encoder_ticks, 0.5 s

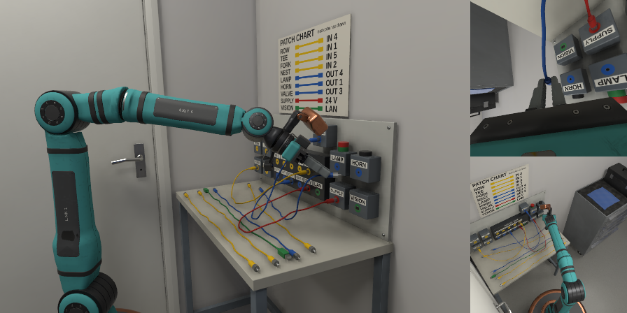R joints 31 -5 105 -19 27 22, 665 -403 201, 61 -54 -58, 66 75 -1, 12. Camera 63 -1054 406, 45 88 -18, 89 -46 -3
2403,1995,3241,1834,2353,2302,12

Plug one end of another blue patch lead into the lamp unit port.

2423,1997,3206,2342,2419,1677,0
